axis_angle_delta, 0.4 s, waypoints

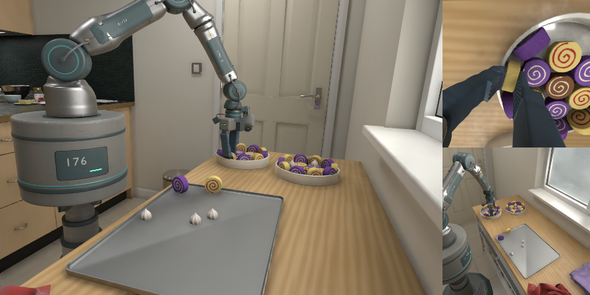R 212 530 48, 0 0 -100, -31 95 0, 19. Base. Camera 1081 -135 335, -79 56 -23, 57 82 3

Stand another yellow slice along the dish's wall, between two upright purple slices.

position: 0.0 0.0 0.0; gripper: 2.7
base: 0.0 0.0 0.0
